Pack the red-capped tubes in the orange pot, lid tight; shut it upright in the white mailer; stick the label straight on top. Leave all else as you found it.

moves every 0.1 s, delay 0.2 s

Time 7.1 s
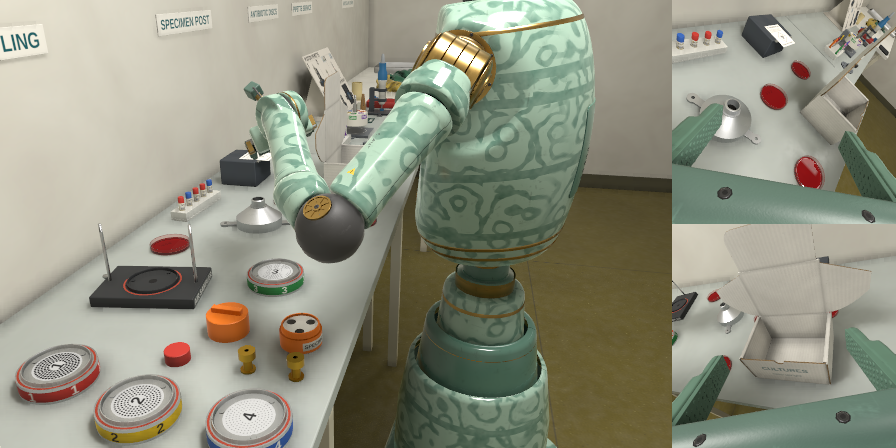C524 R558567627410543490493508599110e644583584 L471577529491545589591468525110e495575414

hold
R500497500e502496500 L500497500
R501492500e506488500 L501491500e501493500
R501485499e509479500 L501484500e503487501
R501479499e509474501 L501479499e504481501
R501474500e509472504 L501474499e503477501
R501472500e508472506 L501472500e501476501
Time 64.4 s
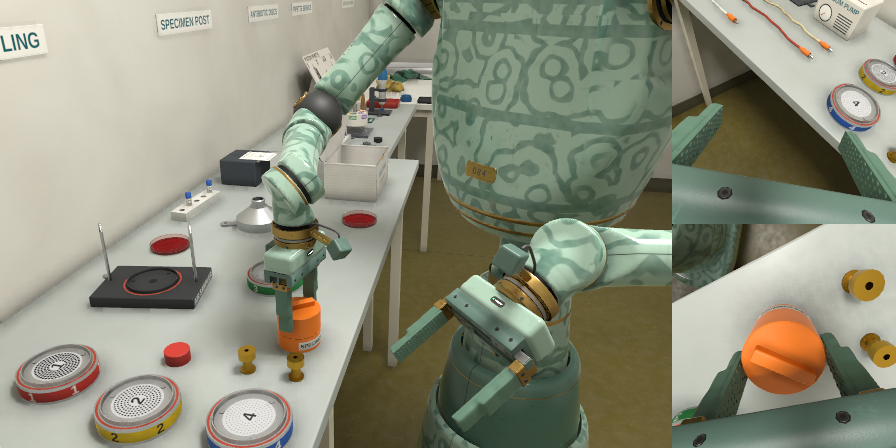C524 R484622435500600500460500408068e490556506 L520601365422553467460500592110e632561370

R498460500501455500500
R497475501501452500500
R497489501501449500500
R496495501500448501500
R496496500500448501500 L498500505500501501496
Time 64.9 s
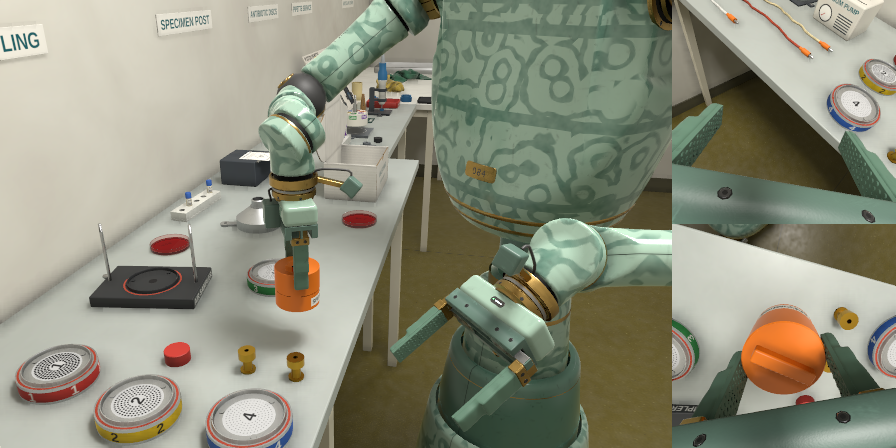C524 R484604435500600500532500405068e483549507 L520601365422553467460500592110e632560370

R496496500500447501500 L486502526500508506500
R496497501500447501500e500501500 L474504548500516512493
R496497501500448501500 L468504559499520515500
R496497501501448501500 L468504562499521516496
R495496500501448501500 L469504562500521516500
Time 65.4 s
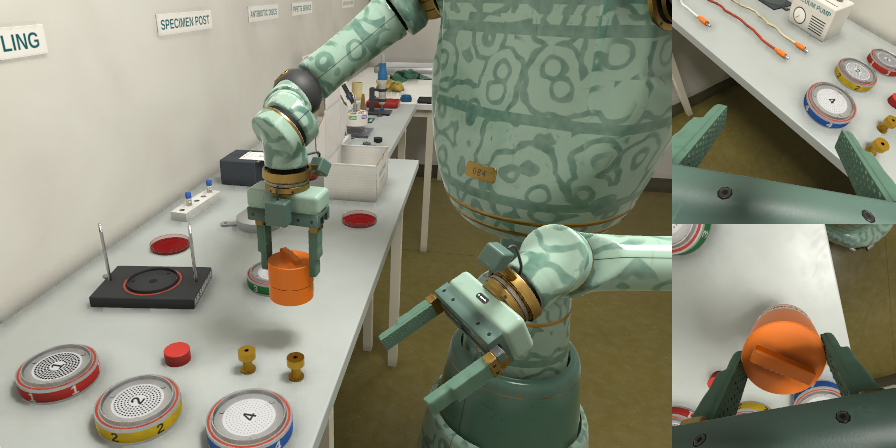C524 R481602435500600500599500485068e482548508 L512603378412543480475496597103e628566376

R496497500500447500500 L469504562500521515497
R496497501500447500500 L470504562500521515500
R496496501500447501500e501501501 L471505563500521515496e470519556
R496496501500448501500 L472506563499521515500e461512550
R496497500500448501500 L474504558499519515500e457505536
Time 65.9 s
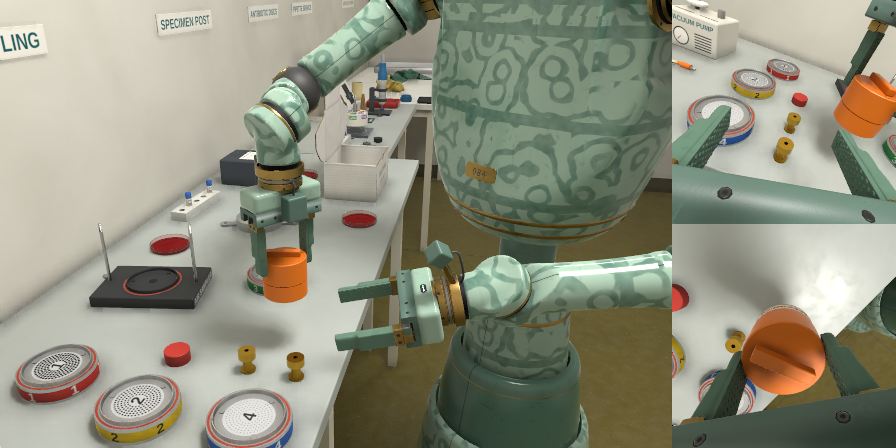C524 R479601435500600500574500568068e481546507 L496605408402519512511495599096e619575393

R495497500500447501500 L484501535500512509500e470501518
R496497500500451501500 L495499512e489500504
R499497500500470501500 Le498500499
R500499500500489500500 L501500500
R500500501
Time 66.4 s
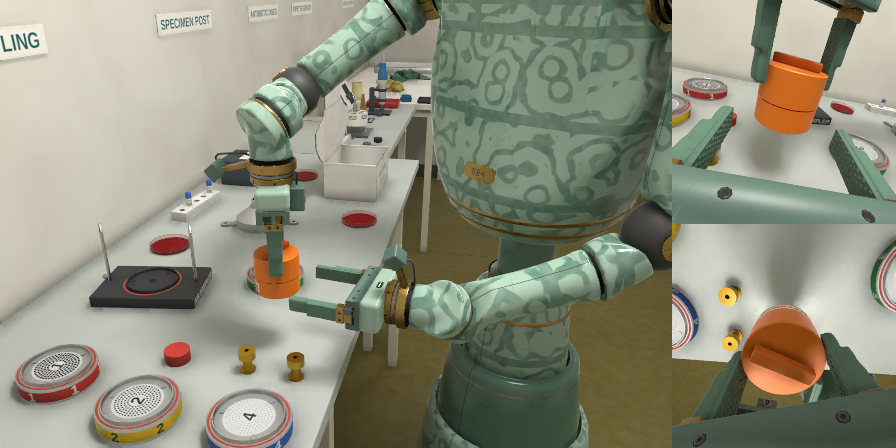C524 R476599435500600500485500599068e481546507 L486606431407500537537500593092e603578409

hold
hold
hold
L486499506
L472499512
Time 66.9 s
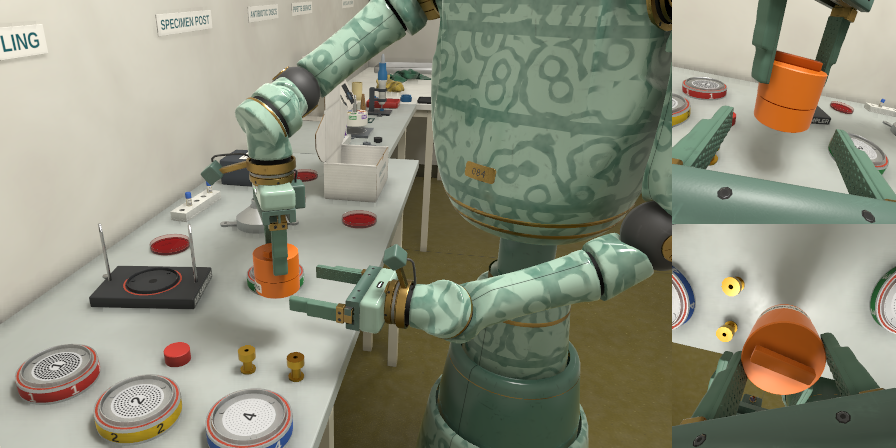C524 R476599435500600500476500597068e481546508 L486607431407500537537500593092e603578409

L468499514
L472500512500500500500
L484500507
Le494498497
hold
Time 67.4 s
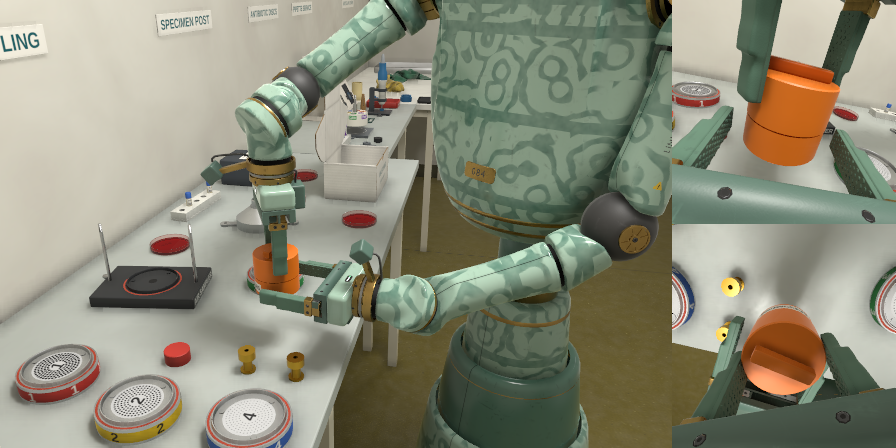C524 R476599436500600500476500597068e481546508 L472606437407500537537500593092e588575415

hold
hold
L500499501500500500466
hold
hold
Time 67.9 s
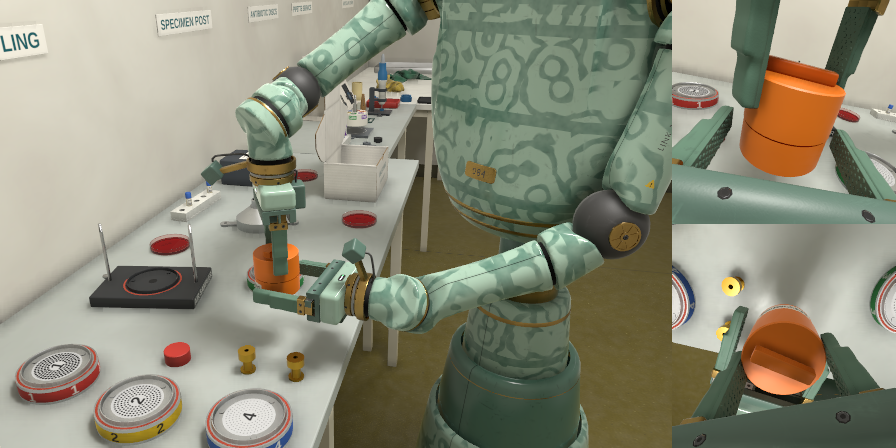C524 R476599435500600500476500597068e481546508 L472607437407500537537500593092e588575413

hold
hold
hold
R500499499500523500500
R500499499500546500500
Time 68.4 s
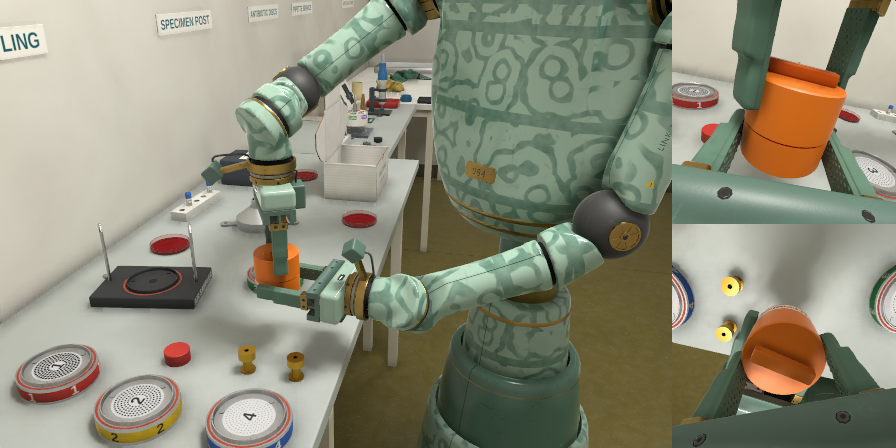C524 R476599436500600500476500597068e481546508 L472606437407500537537500593067e588575413

R500499499499555500500
R500499500499556500500
R500499500499556500500
R500499499499555500500e500501501
R500499499499555500500
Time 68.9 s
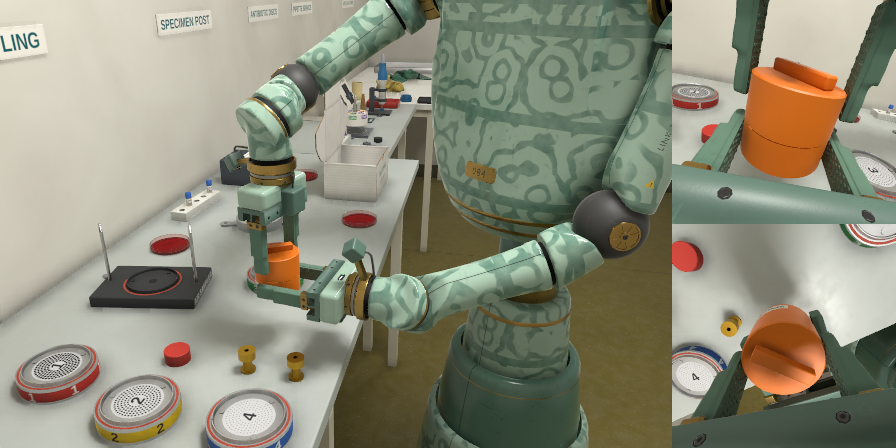C524 R476599436500600501566499575068e480545507 L472606437407500537537501593067e588575413

R500499499499555500500
R500499500499555500500
R500499500499555500500
R500499499499551501500e501501502 L500501500
R500499499499547501500
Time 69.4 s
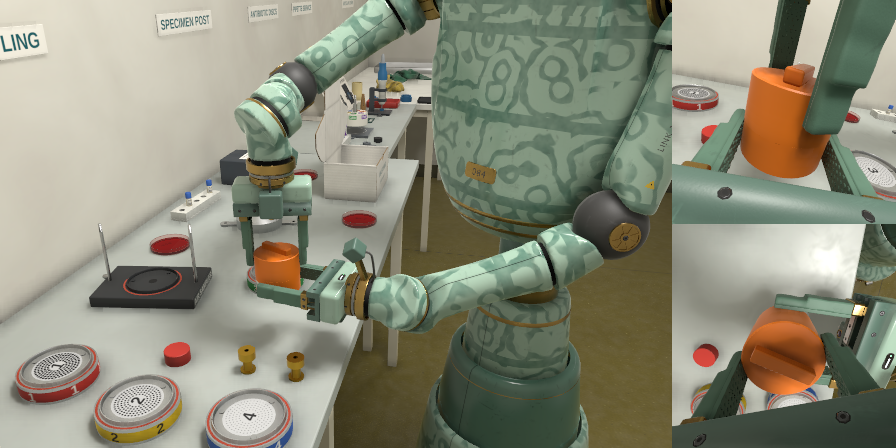C524 R476599436501600501598499482068e479544507 L472606437407499537537501593067e588575413

R500499499499543501500
R500498500499538501500
R499499500499525501500
R499499500
R500498500500506500500
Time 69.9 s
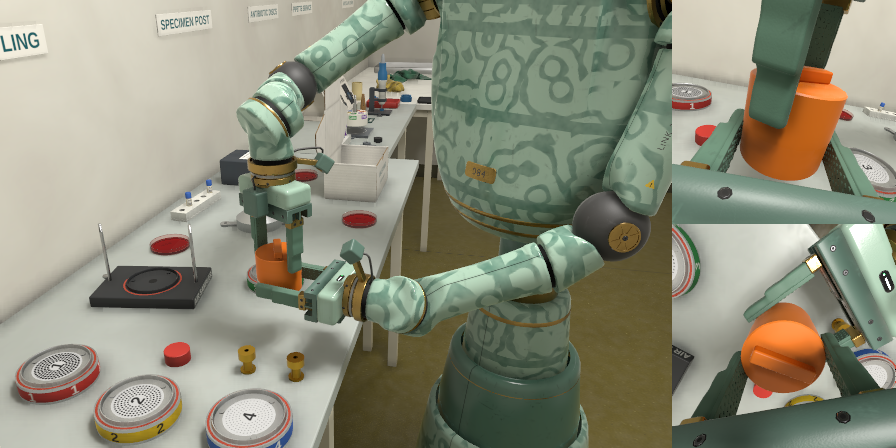C524 R476599435500600500568500426068e479544508 L472606437409500541541500591067e587575411

hold
hold
L500500499500495500525
hold
hold
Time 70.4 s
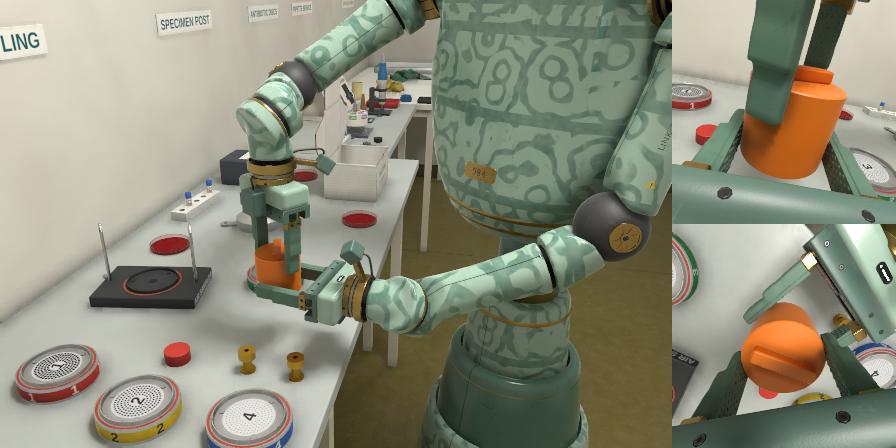C524 R476599435500600500565500424068e479544508 L472606437409500541541500591069e587575411

hold
hold
hold
L503500498
L521500491
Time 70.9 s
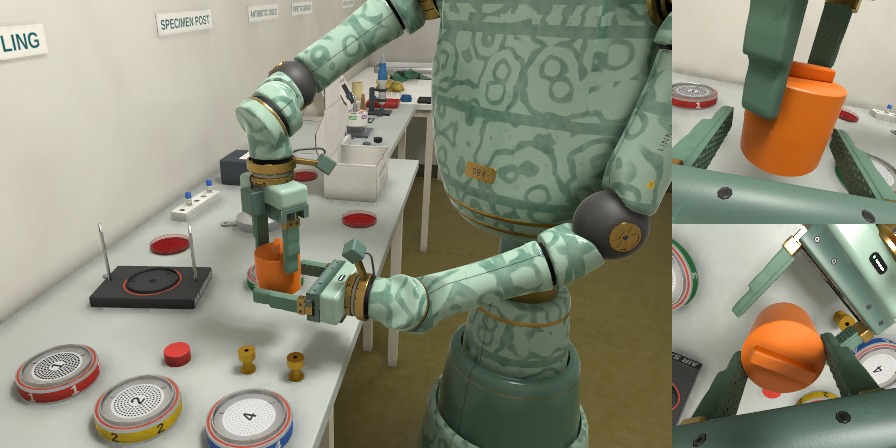C524 R476599435500600500562500422068e479544508 L472606437407500538538500593092e588575413

L539500481500499499494
R501499500 L545499468501493495500
R504498500500497500500 L540497457501487490491
R517490500500486500500 L535496450501483487500
R532482499500475500500 L533496446502480485491
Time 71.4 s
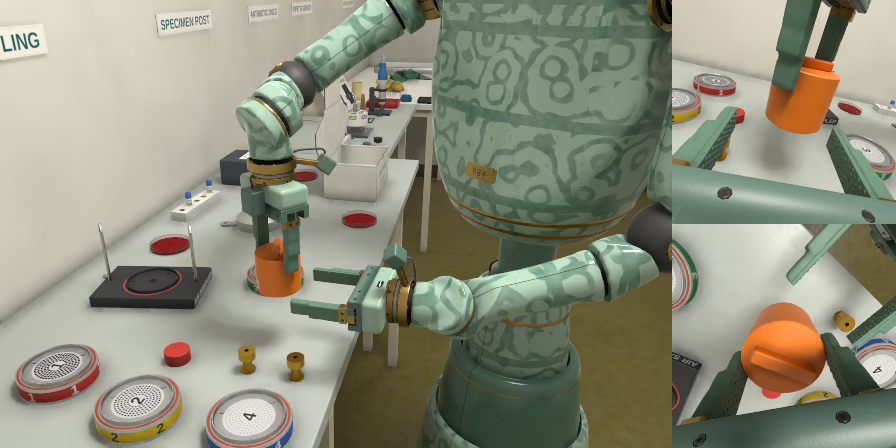C524 R476599435500600500563500422068e479544508 L488606426405505531531497595077e604578408

R540478499501470500500 L533495445502479484500
R540479499501470500500 L534495444502478484490e526481456
R524487499500481500500 L533496444502478484500e523483469
R508495501 L534497445502479483491e521484477
R501499501 L535497444502479483500
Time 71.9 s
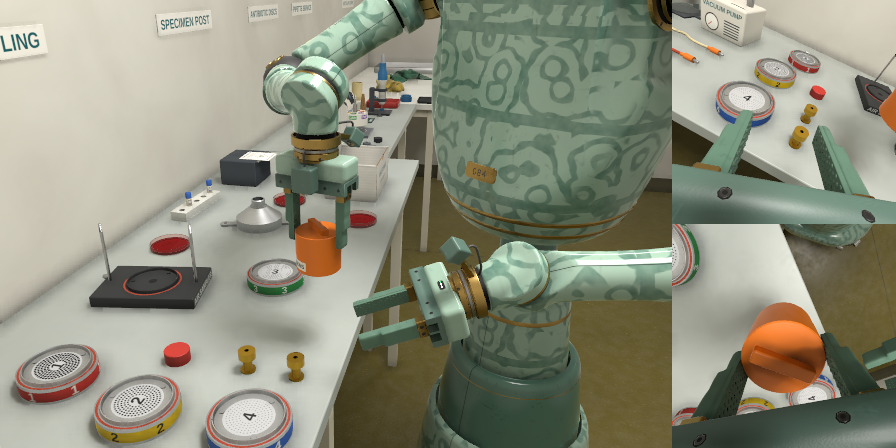C524 R493590435499600500591500458068e478541506 L506604397406533495492491599058e625571385

L536497444501478483491
L536496445501478483500
L534496449502480484500
L522497468501487490500
L508499489
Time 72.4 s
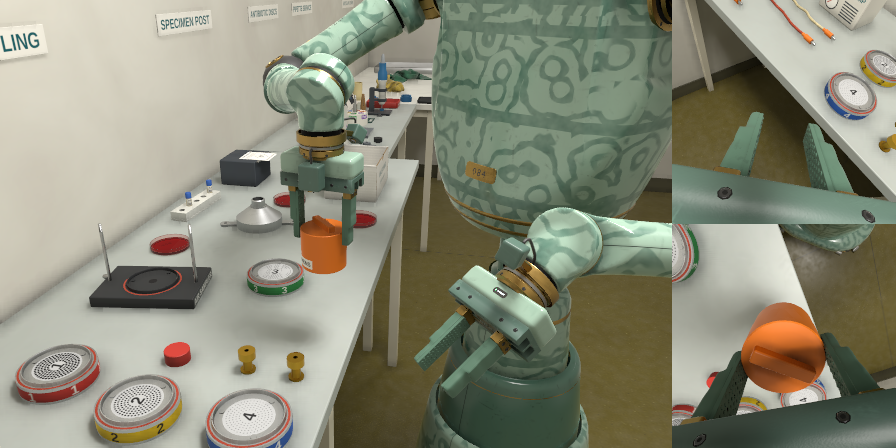C524 R494589435500600500591500460068e478541505 L525602367429560463452497588040e634563375

hold
hold
hold
hold
B499499499
B496496495
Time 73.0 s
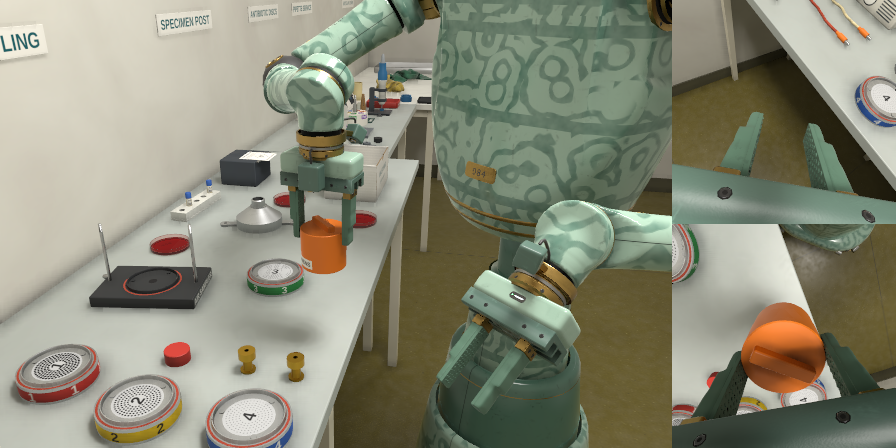C524 R494589435500600500591500460068e478541505 L529602362436564458446500584040e635562373

B491491488
B485486480
B479481472
B474476466
B470472461
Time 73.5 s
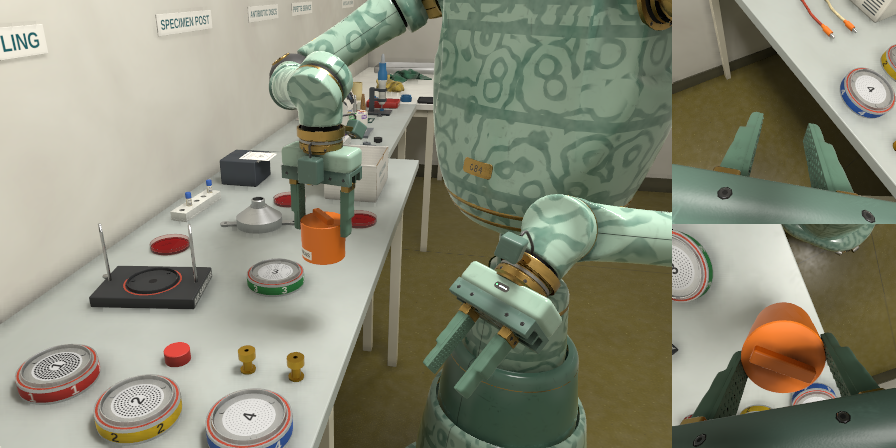C524 R494589445500600500590500455068e480541514 L525602371434564462450500586040e633562377

B467470458
B465468455
B464468454
B464468454
B465469455
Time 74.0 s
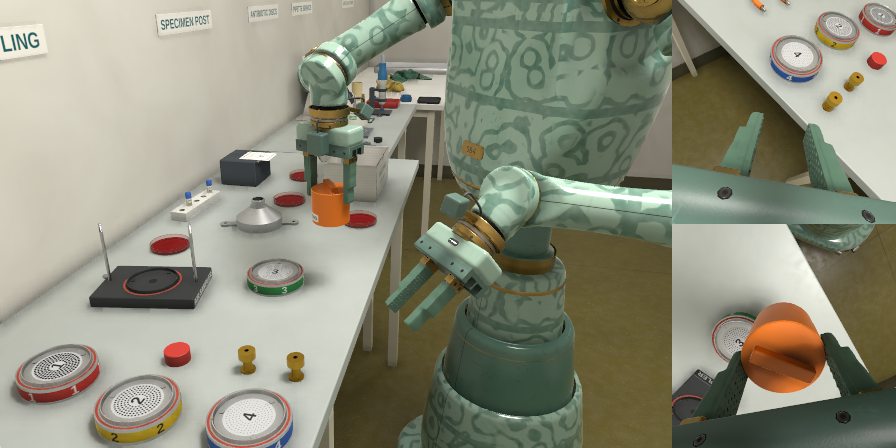C524 R498589483500600500581500442068e494541551 L517602404428564472464500593040e625562392

B468470458
B471473462
B475477467
B479481473
B485486480
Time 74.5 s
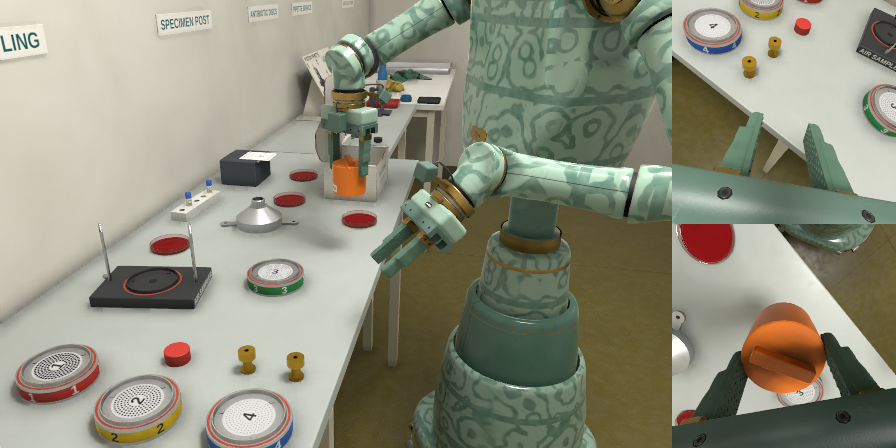C524 R509589522500600500570500429068e520541593 L515602442425564485480500598040e618562413

B491491488
B496495495
B497493492
B494485483
R501499502 B491478477
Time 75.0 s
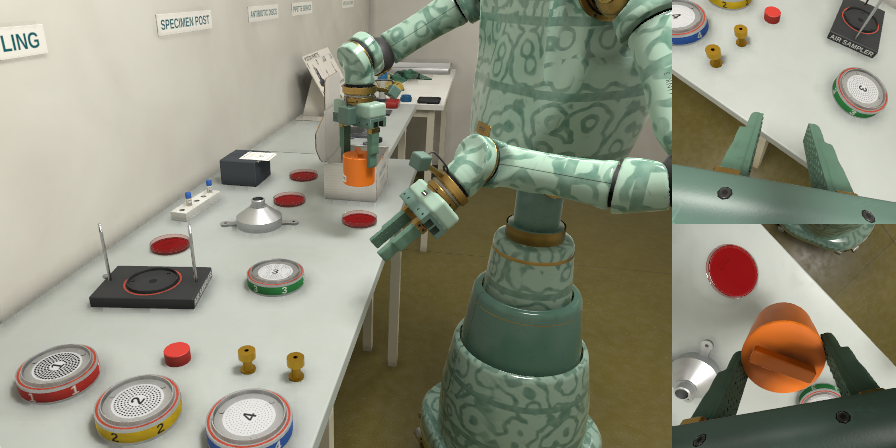C524 R513589532500600500567500426068e527541604 L515602452424564489485500599040e616562419

B492479479
B495488488
hold
B500499499
B500498498
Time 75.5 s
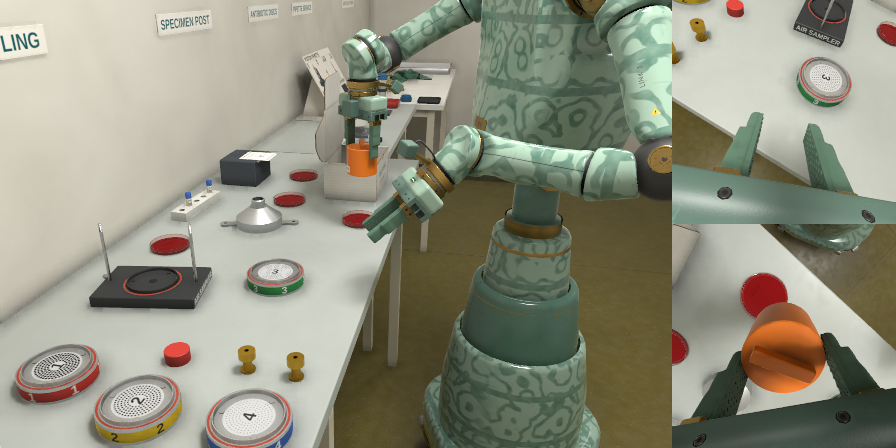C524 R516589547500600499562500422068e534541617 L513602466424564493491500600040e612562427

B499497497
B498496496
B498495495
B498495494
B498494493
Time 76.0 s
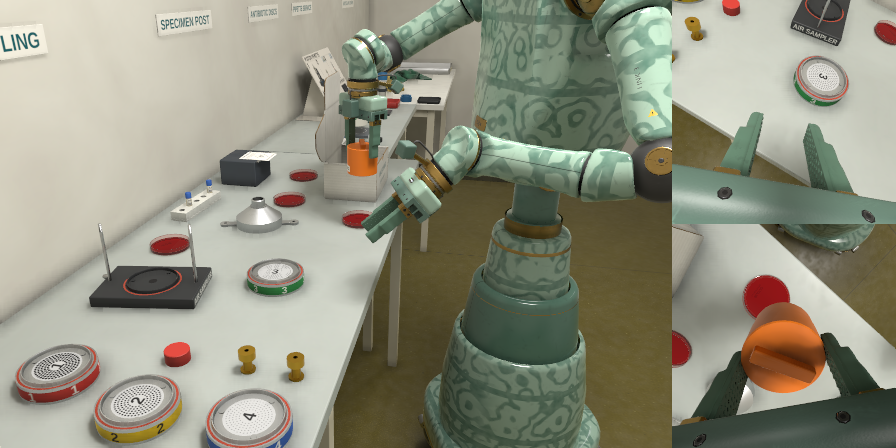C524 R516589550500600500561500421068e535541619 L512602469423564494492500600040e611562428

B497493492
B497492492
B497491492
B497491491
B496491490
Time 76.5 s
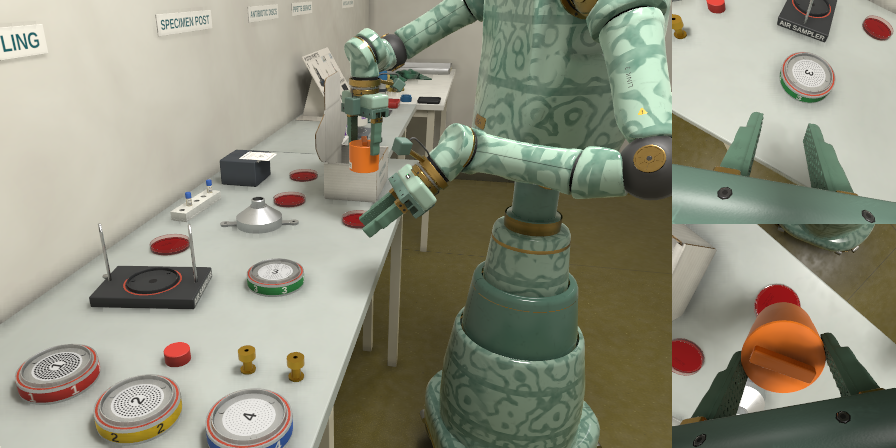C524 R518589556500600500559500419068e539541626 L511602476423564496495500600040e609562433

B496491490
B496490490
B496490490
B496490490
B496490489
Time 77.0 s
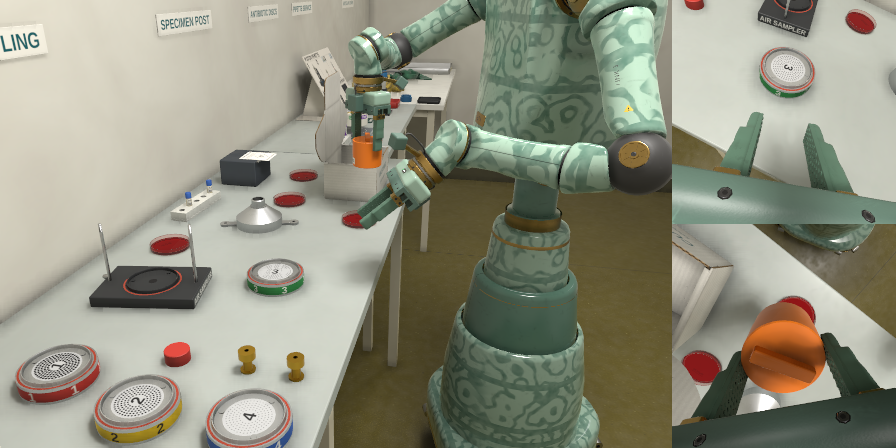C524 R520589565500600500556500417068e544541634 L511602485423564499499500600040e607562438

B496490489
B497491490
B497491491
B497491491
B496492492
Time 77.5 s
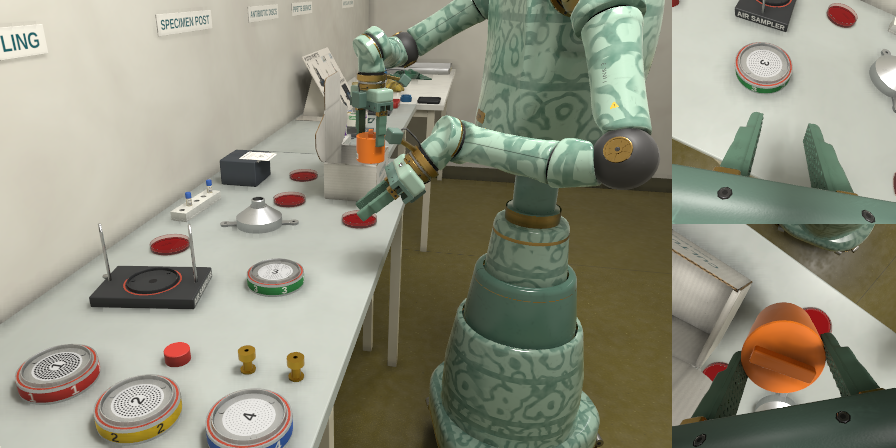C524 R523589574500600500553500415068e549541642 L510602495423564502503500600040e605562444

B497493492
B497493493
B498494494
B498495495
B498496495
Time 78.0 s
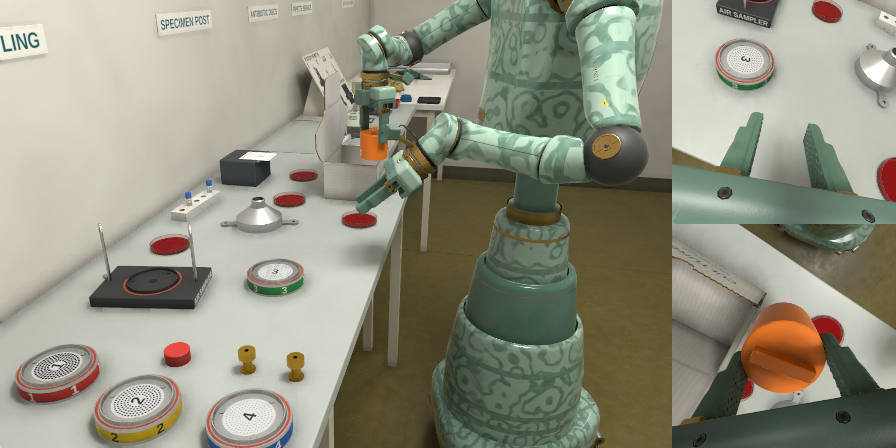C524 R525589581500600500550500414068e553541647 L511602502423564504505500600040e603562448

B498496496
B499497497
hold
hold
hold
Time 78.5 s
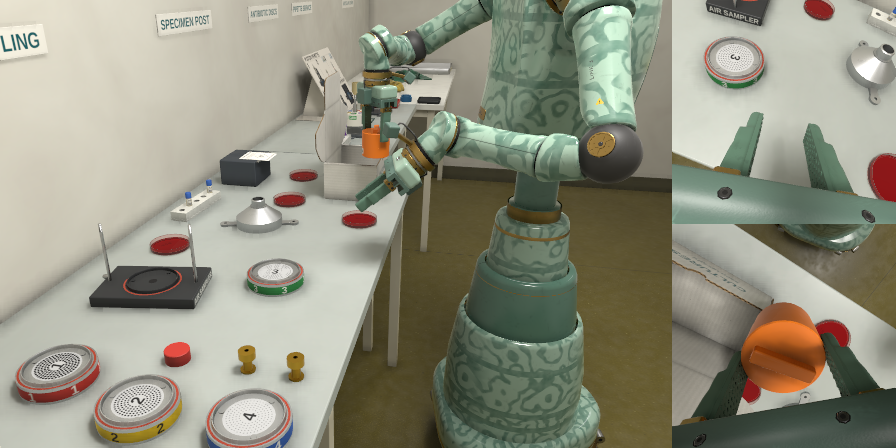C524 R527589584500600500549500413068e555541650 L511602505423564505507500600040e603562450

B500499499
hold
B499499499
B499498498
hold
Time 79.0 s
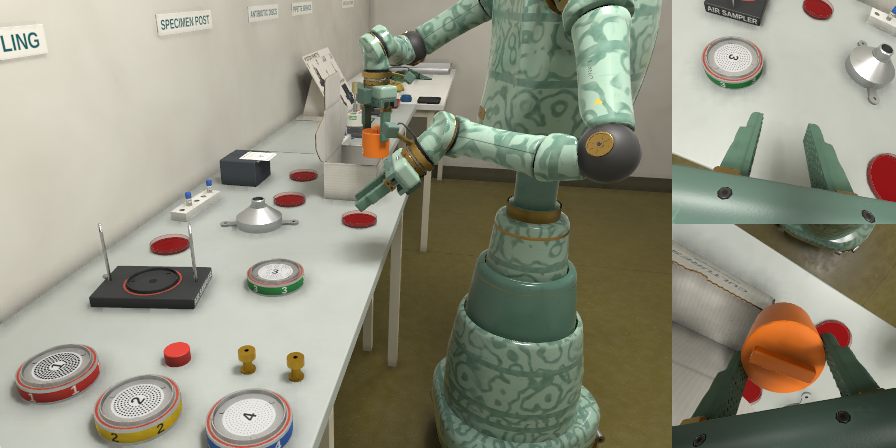C524 R527589585500600500549500413068e556541650 L511602505423564505507500600040e603562450

B499498498
B499498497
B499497497
B499497497
B499497497
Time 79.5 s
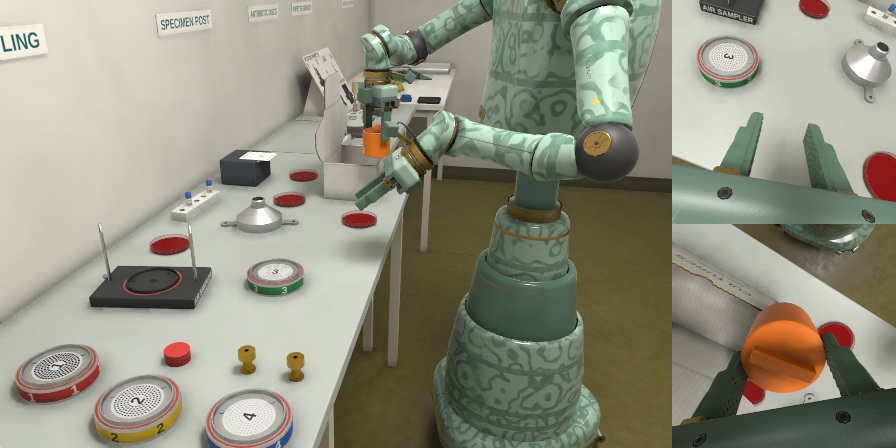C524 R527589586500600500548500412068e557541652 L511602507424564506508500600040e602562452

B499496496
B498496496
B498496496
B499496496
B499496495
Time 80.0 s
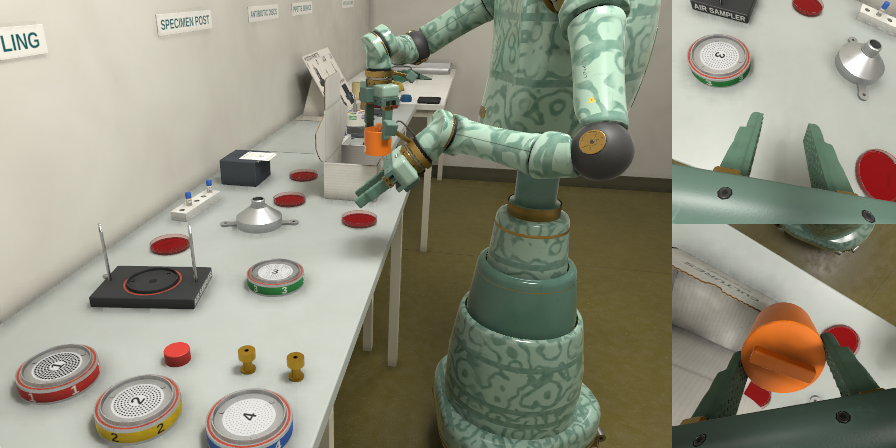C524 R529589589500600500547500412068e559541655 L511602511424564507509500600040e602562454

B498495495
B498495495
B498495495
B498495495
B498495495
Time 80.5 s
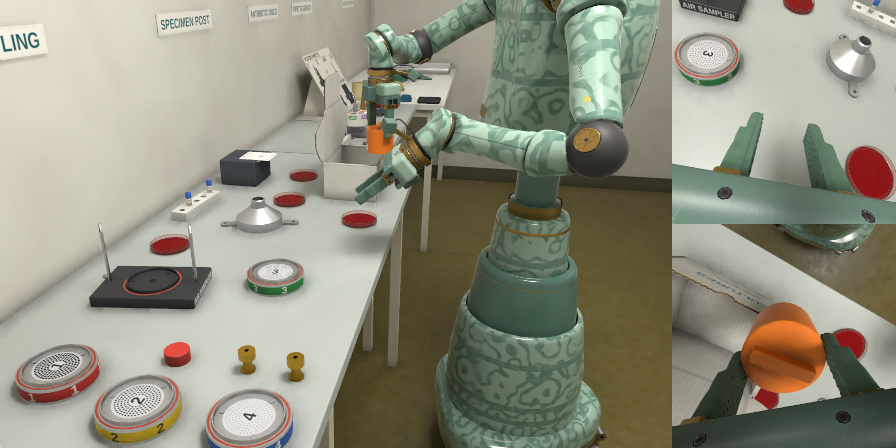C524 R531589594500600500545500411068e562541659 L511602516424564509511500599040e601562457

B498495495
B498495495
B498495495
B498495494
B498495494
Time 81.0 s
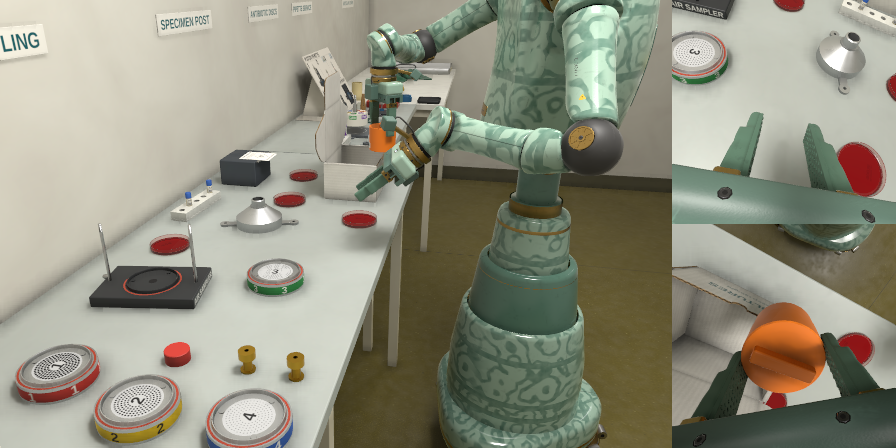C524 R532589598500600500544500410068e565541662 L512602520424564510513500599040e600562459

B498495495
B498495495
B498495495
B498496495
B499496496
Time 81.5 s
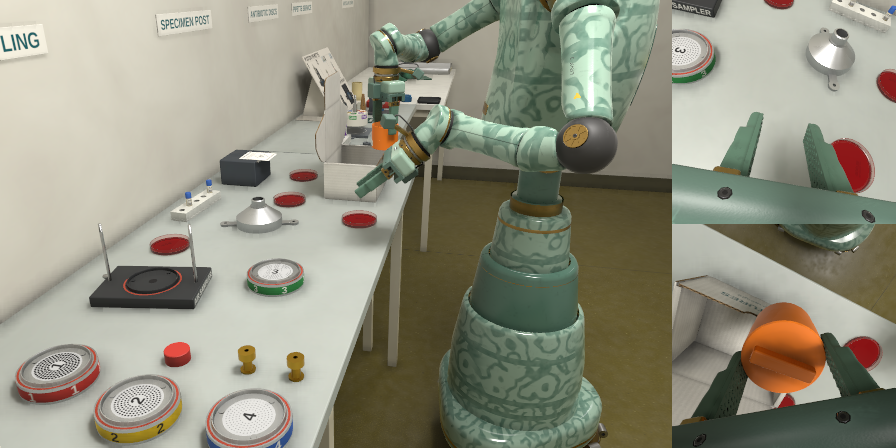C524 R535589603500600500542500409068e569541666 L512602525424564512515500599040e599562463

B499496496
B498496496
B498496496
B499496496
B499496496
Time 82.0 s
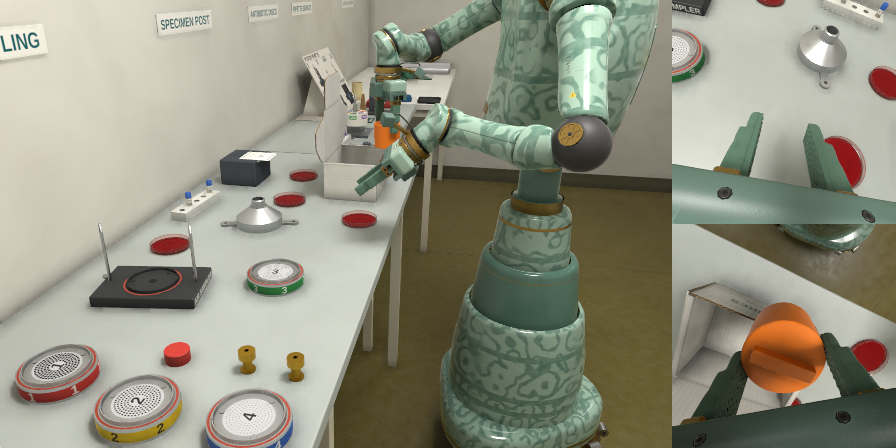C524 R536589606500600500540500408068e571541669 L513602529424564513517500599040e599562465

B499497497
B499497497
B499498497
B499498498
B499498498
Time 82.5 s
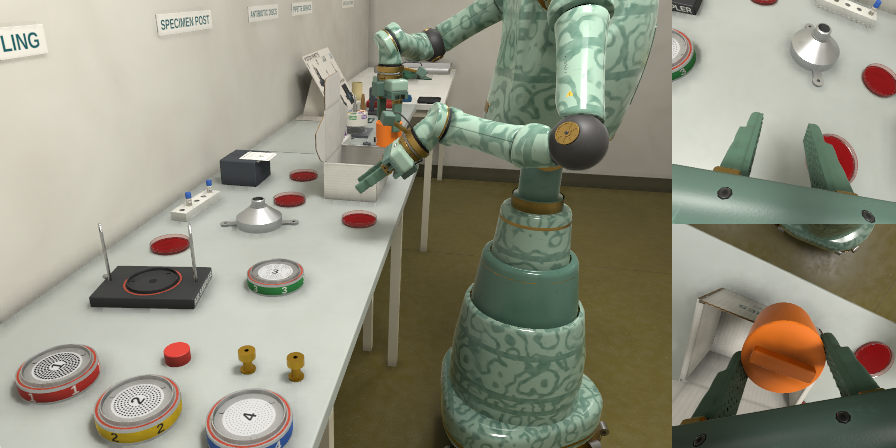C524 R538589609500600500539500408068e574541671 L513602532425564514518500598040e598562467

hold
B499499499
hold
B500499499
hold
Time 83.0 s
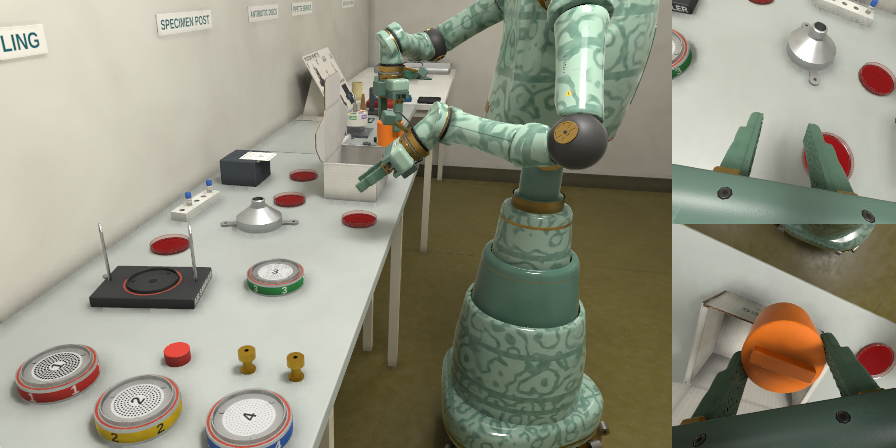C524 R538589610500600500538500408068e575541672 L513602533425564514518500598040e598562468

B498494494
B494485484
B491477476
B490475474
B492481480
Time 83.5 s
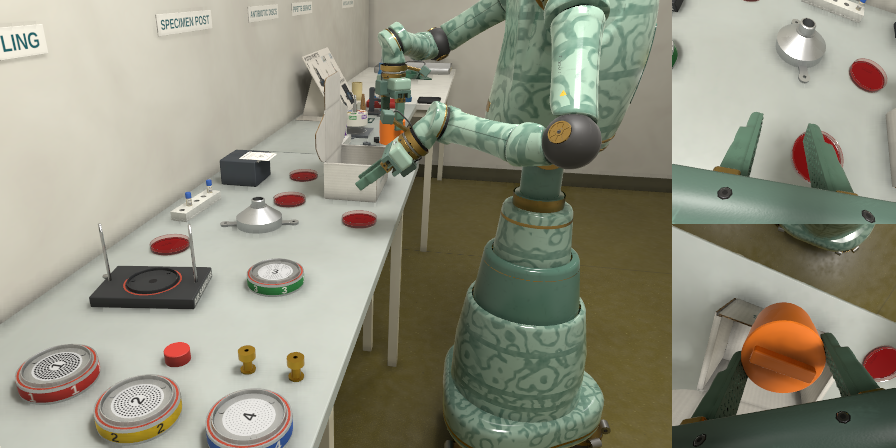C524 R543589619500600500534500406068e582541680 L515602543425564518523500597040e597562475

B496491491
hold
hold
hold
hold
